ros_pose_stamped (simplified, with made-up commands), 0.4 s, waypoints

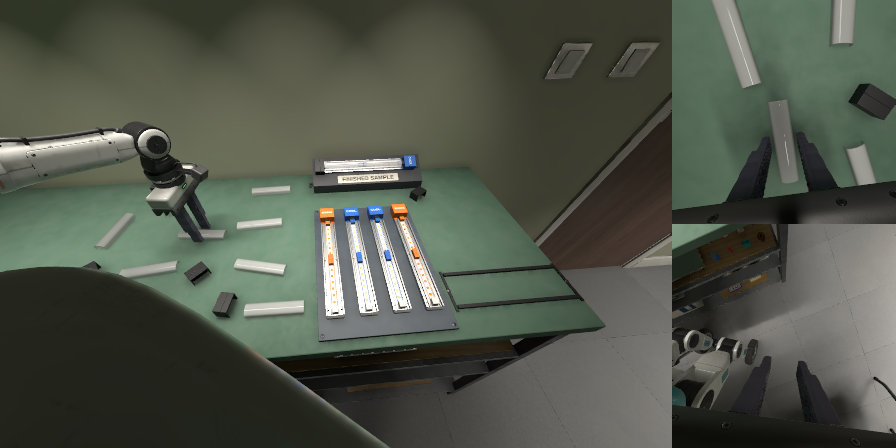R 259 -400 153, 0 0 -100, 8 -100 0, 38. L 334 575 20, 0 0 -100, -87 -49 0, 38. Base. Head 30 46. Camera 140 40 498, 60 35 -72, 50 -87 0
right_pose: {position: {x: 0.2591, y: -0.4000, z: 0.1526}, orientation: {x: -0.999, y: -0.042, z: -0.001, w: 0.001}}
right_gripper: {position: 0.0380}
left_pose: {position: {x: 0.3338, y: 0.5745, z: 0.0200}, orientation: {x: 0.863, y: -0.506, z: 0.000, w: 0.002}}
left_gripper: {position: 0.0380}
base: {forward: 0.0000, left: 0.0000, turn_left: 0.000}
head: {pan: 0.524, tilt: 0.802}

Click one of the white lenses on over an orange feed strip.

left_pose: {position: {x: 0.3339, y: 0.5746, z: 0.0193}, orientation: {x: 0.863, y: -0.505, z: 0.000, w: 0.002}}
left_gripper: {position: 0.0000}
base: {forward: 0.0001, left: 0.0001, turn_left: 0.000}
